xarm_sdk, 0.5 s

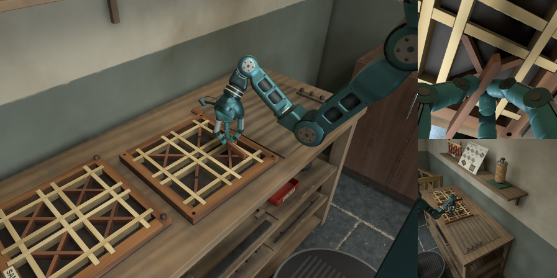R 478 146 96, -2 1 -100, -13 -99 -1, 7, tips 0 -19 153, 7 4 152, -7 4 153. Base. Camera -98 803 745, 57 -56 -60, -70 -71 0
arm.set_servo_cartesian([478.0, 145.9, 96.5, -179.4, 1.1, -7.2])
arm.set_gripper_position(38)
arm.move_thumb(0.0, -18.7, 153.2)
arm.move_index(7.1, 4.1, 152.5)
arm.move_middle(-6.9, 4.0, 152.6)
base.move(0.0, 0.0, 0.0)

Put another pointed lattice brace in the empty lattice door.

arm.set_servo_cartesian([487.0, 250.7, 84.6, -178.7, 1.4, 24.0])
arm.set_gripper_position(0)
arm.move_thumb(0.0, -12.4, 150.5)
arm.move_index(1.8, 1.5, 149.7)
arm.move_middle(-1.5, 0.3, 149.5)
